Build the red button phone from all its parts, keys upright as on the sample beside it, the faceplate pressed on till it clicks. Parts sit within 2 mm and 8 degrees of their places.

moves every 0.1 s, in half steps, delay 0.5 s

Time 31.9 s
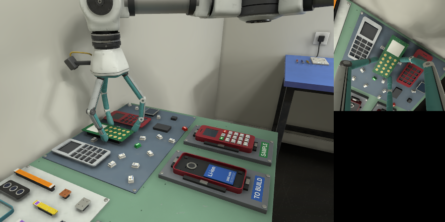C525 R473569371501600500544500590072t500456698i536522699m464522699e558495396

R651488399499500488500
R649492401499500488500
R634498412499500488500
R611504425500500490500e506506506
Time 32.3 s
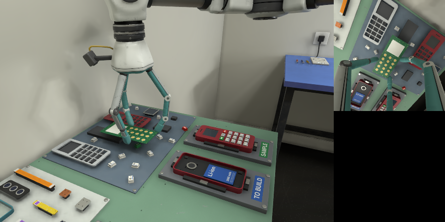C525 R490564359503600500544498590072t500456698i536522699m464522699e566495404

R580510446e502494504
R552514463500500494500e502482506
Ri500499500m500499500
R514506489
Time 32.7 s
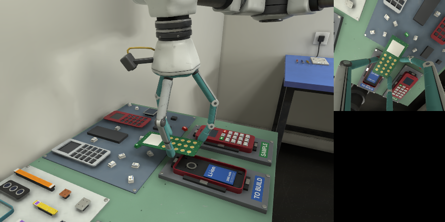C525 R514562344508600500544496590072t500456698i536522699m464522700e570497407

R504502494
hold
hold
hold
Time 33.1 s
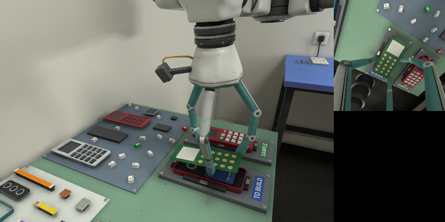C525 R527564336512599500544494590072t500456698i536522699m464522700e570496407

hold
hold
hold
R500504498502500498500
R498510498506500498500
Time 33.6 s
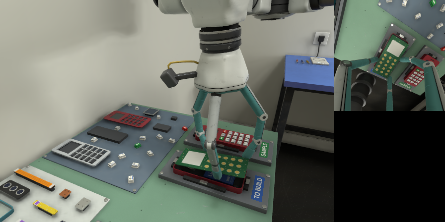C525 R528565335513599500544494590072t500456698i536522699m464522700e570495407

R498514498
R498514496
R498510498
R496506496
R494500496
hold
R496498496
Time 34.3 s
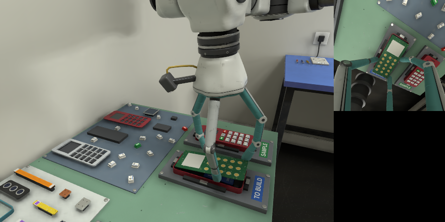C525 R527567335514599502543492590072t500456698i536522699m464522700e568496406

Rt500502500
Rt500501500i500499500m500499500
Rt500499501i501500500m499500500
Rt500498501m499501500
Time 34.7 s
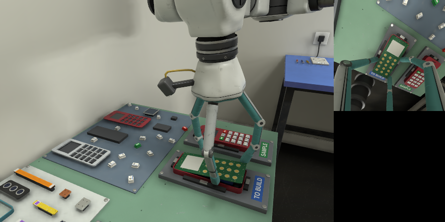C525 R527568335514599503543492590072t500456698i536522699m464522700e568496405

Rt500498501i503501500m498501500
Rt500498501i503501500m497502500
Rt500497500i504502500m497502500
Rt500498500i503501500m497501500
Rt500499500
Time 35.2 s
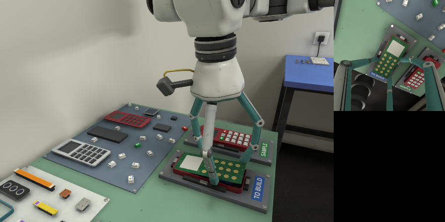C525 R527568335514599503543492590074t500455699i536523699m464522700e568496405

Rt500501500
hold
hold
R500492498
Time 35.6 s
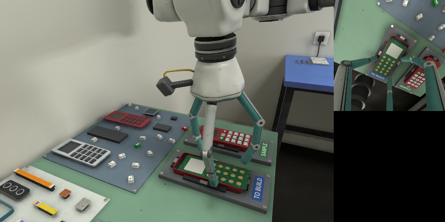C525 R526568335514599503543492590082t500452699i540524699m460524700e568496405

R502486498t500503500i498498500m501498500
R506476498502498500500t500504500i495496500m505496500
R516470499504498502500t500502500i499499500m501499500
R542468502510498506500
R568470507514500509500
R578484508517500511500
R572502509514500509500
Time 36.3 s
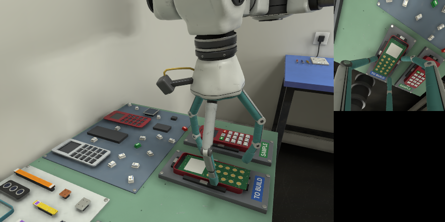C525 R527566335514599503543492590077t500455699i538522699m461522700e568495405

R550516504512500505500
R530520501
R514518497
R506516498
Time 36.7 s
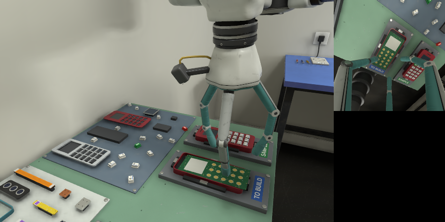C525 R536562336509599510543487589077t500455699i539523699m461522700e570491408

R502514498
R498510498
R494506498
R490502500
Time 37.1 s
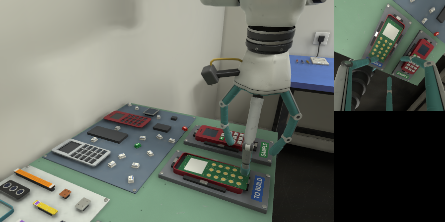C525 R541565337507599514543484589077t500455699i539523699m461522700e571491408

R488502503
R486502505
Rt500498500
R492498502t500498501
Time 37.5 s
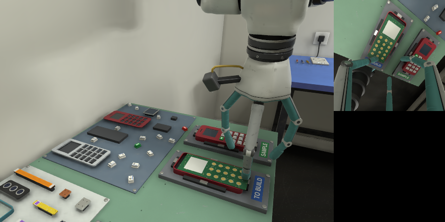C525 R541566337507599514543484589077t500456699i539523699m461522700e571492408

R498492500
R500484498
R500486496t500501500
hold
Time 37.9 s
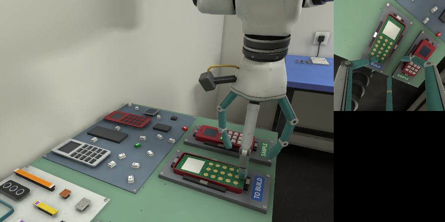C525 R539566338507599514543485589077t500456699i539523699m461522700e571492408

hold
hold
hold
R500498498
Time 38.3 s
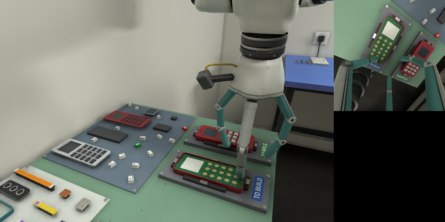C525 R539565338507599514543484589078t500455700i539523699m461522700e571491408

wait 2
R500492498
R500488498
hold
R500496498
R500502498
R500508498
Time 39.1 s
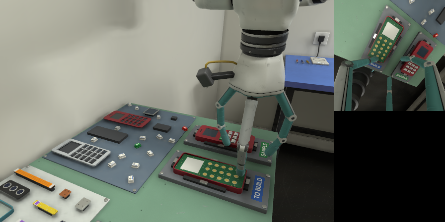C525 R539564338507599514543484589077t500455700i539523699m461522700e571491408

R500510496
R500512496
R500512496
R500510498
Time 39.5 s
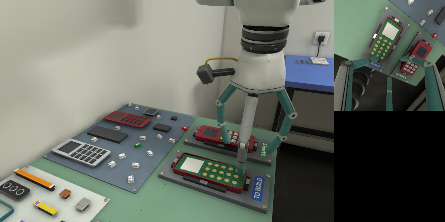C525 R539564338507599514543484589077t500455700i539523699m461522700e571490408

R498506498
R496502500
R496500500
R496500500
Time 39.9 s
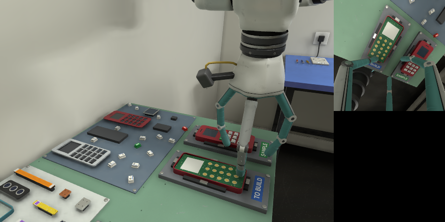C525 R539565338507599514543484589077t500455700i539523699m461522700e571491408

R496498500
hold
R498490498t500500499
R500486498
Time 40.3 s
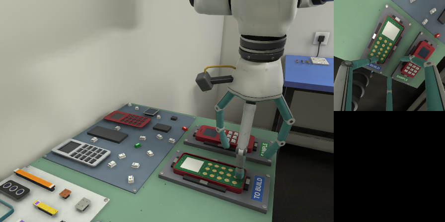C525 R538566339507599514543484589077t500455700i539523699m461522700e571492408

R500486498
R500490498
hold
hold
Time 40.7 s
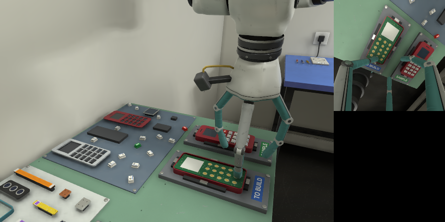C525 R538566339507599514543484589077t500455699i539523699m461522700e571492408

Rt500500501
hold
hold
R500492498
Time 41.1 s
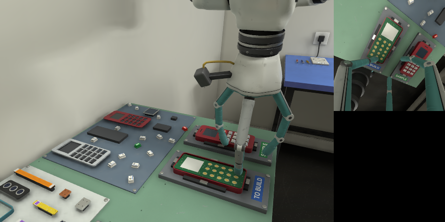C525 R538565339507599514543484589077t500455699i539523699m461522700e571491409

R500486498
R494478498
R484474501
R460478508
R439488515
R433504517
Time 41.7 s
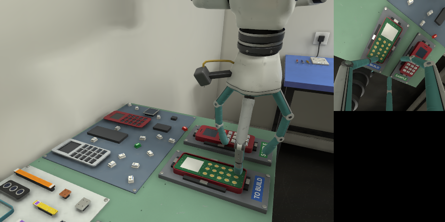C525 R538564339507599514543484589077t500455700i539523699m461522700e571490409

R441518517
R460524510
R478524503500498502500
R488520501
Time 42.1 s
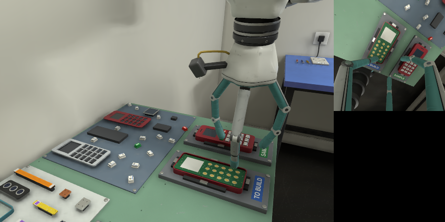C525 R534561340507599514543484589077t500455700i539523699m461522700e570488408

R496516498
R498512498
R500510498
R500506500
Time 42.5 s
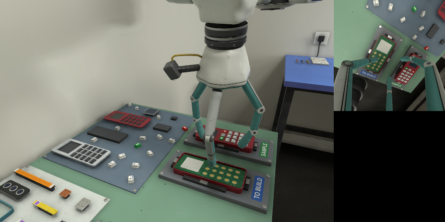C525 R526564343508599514543484589077t500455700i539523699m461522700e569490407

R502502502
R502500504
hold
R502498502
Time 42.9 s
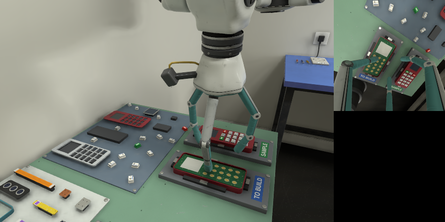C525 R525566343507599514543485589077t500455700i539523699m461522700e569491407

R502496500
R502490498
R500484498
hold
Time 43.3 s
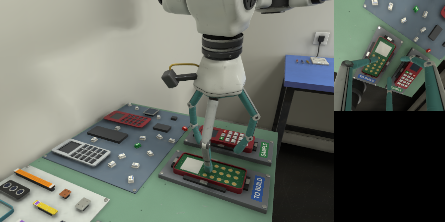C525 R526567344507599514543485589077t500455700i539523699m461522700e570491407

hold
hold
hold
hold
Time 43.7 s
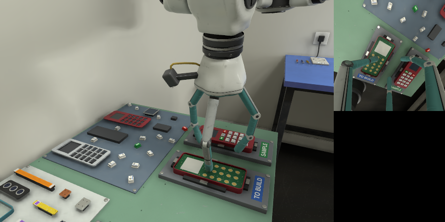C525 R526566344507599514543485589077t500455700i539523699m461522700e570491408

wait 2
R500490496
R498480498t500497500i502501500m498501500
R484474499t500495500i504502500m496502500
R460474504498500500500
R416478510496500502500
R377484516494502504500
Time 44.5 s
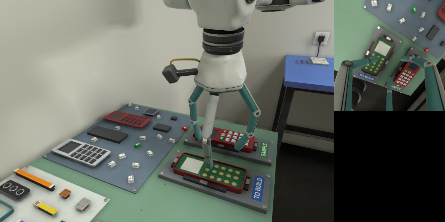C525 R526565344507599514543485589077t500455700i539523699m461522700e570490408

R347492519492502504500
R335498522490500506500
R331506524490500506500
R331510524490500506500
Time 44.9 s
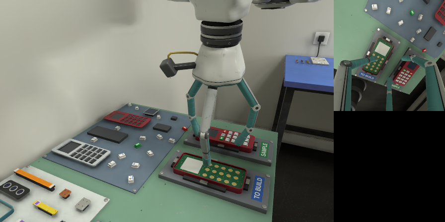C525 R523562344507599513543485589085t500451700i542524699m457524700e568488407

R329516524490500506500
R333520524490500506500
R351524521492500508500
R377526518492500508500
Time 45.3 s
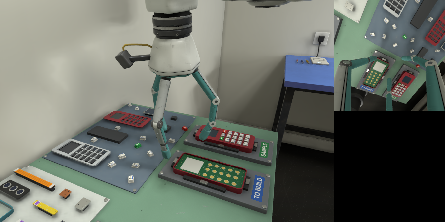C525 R500561347505599509544490589086t500451700i543524699m457524700e561488400

R412526512
R444524507
R472516503
R488508501
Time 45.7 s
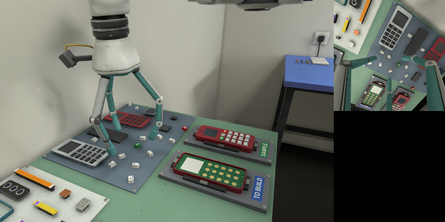C525 R474563351503600503544496590086t500451700i543524699m457524700e550490387

hold
hold
hold
R502498498
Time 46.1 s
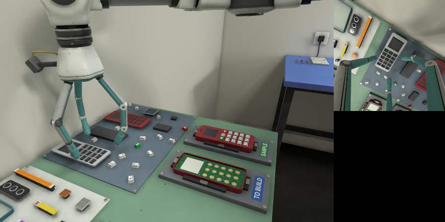C525 R460567353501600500544500590086t500451700i543524699m457524700e545492378

hold
hold
hold
hold
hold
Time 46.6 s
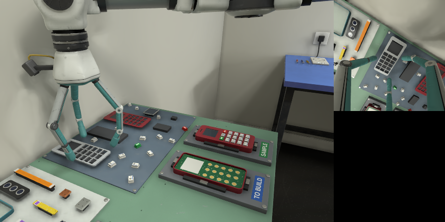C525 R459568353500600500544500590086t500451700i543524699m457524700e545492378

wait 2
R504510500
R504520500
R504526500
R502522500t500503500i497499500m503499500
R502514498t500505500i496498500m504498500
R500506496i496498500m504498500
Rt500501500i499500500m501500500
Rt500505499i494496499m506496499
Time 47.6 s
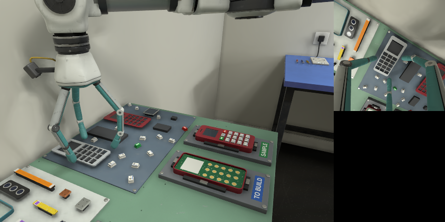C525 R459570353500600500544500590086t500451700i543524699m457524700e545494378

Rt500502500i498499500m502499500
Rt500503500i497498500m503498500
Rt500506499i495496499m506496499
hold
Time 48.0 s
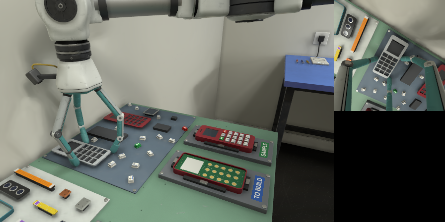C525 R459572353500600500544500590078t500455700i539523699m461523700e545495378

Rt500507499i494496499m507494499
Ri496496500m504495500
Rt500505500i498497500m502496500
Rt500504500i500497500m500496500
hold
Rt500507499i497495500m503495499
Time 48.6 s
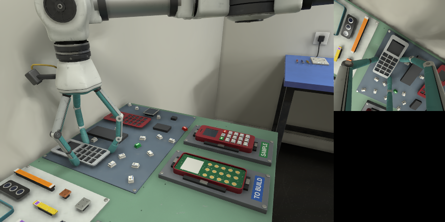C525 R459572353500600500544500590071t500457699i535521699m465522699e545495378

R502496498t500508499m505495499
R502490498
R504484498t500507499i497495499
R516476495m503494499
R534472490500500498500
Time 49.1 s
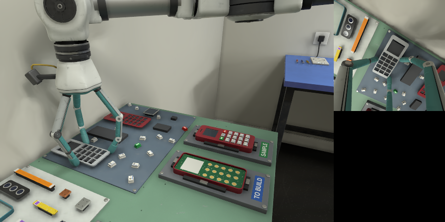C525 R459572353500600500544500590071t500457700i535521699m464521699e545495378

R569468481500500496500
R603468471500500494500
R629470466500500494500
R642472463500500492500
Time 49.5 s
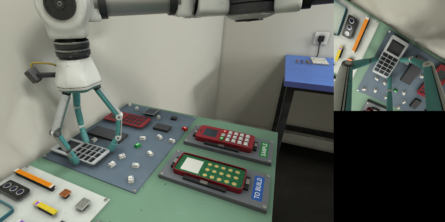C525 R459571353500600500544500590070t500457699i535521699m465521699e545494378

R648478463500500492500i498494500m503495500
R650480461500500492500
R650486461500500490500
R648488459
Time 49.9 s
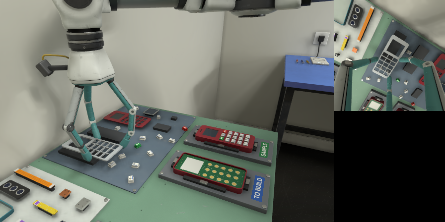C525 R472566350502600500544499590070t500456699i534521699m465520699e551492388

R648492459500500490500
R644496459500500490500
R630502464
R609506469500500492500
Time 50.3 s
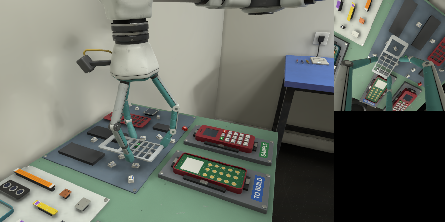C525 R494563344504600500544498590071t500456699i535520700m465521699e561492399

R577512478
R549514486
R526510491
R512506493
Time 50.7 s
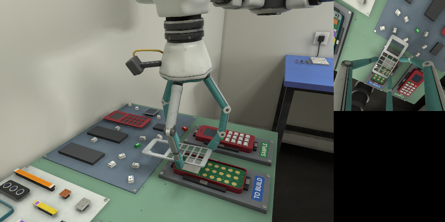C525 R517562338508600500544496590071t500456699i535520700m465521699e568493406

R504502496500502498500
hold
R500498498500500498500
R500498498
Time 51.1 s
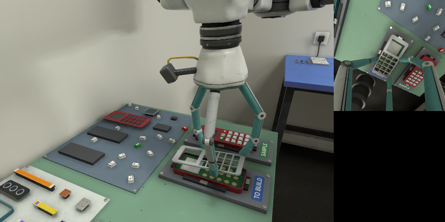C525 R527564335510599500544495590071t500456699i535520700m465521699e571494408

hold
R500498498500500500500
hold
hold
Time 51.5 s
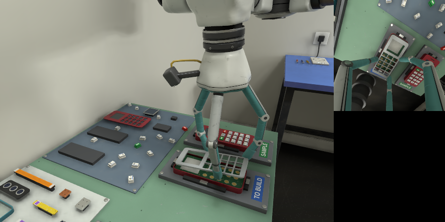C525 R528565335511599500544495590071t500456699i535520700m465521699e571495408

R502506498500500502500
R502512498502500502500
R502516498
R500516498
R498510496
R496506496
R494500496
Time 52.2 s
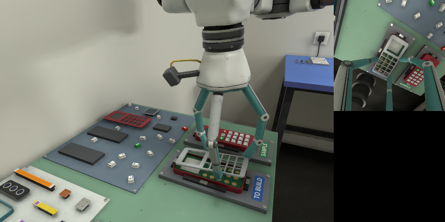C525 R528565335511599500544496590071t500456699i535520700m465521699e571495408

R494500496
R496498496
Rt500506499i498496499m502496499
Rt500502500i499499500m501499500
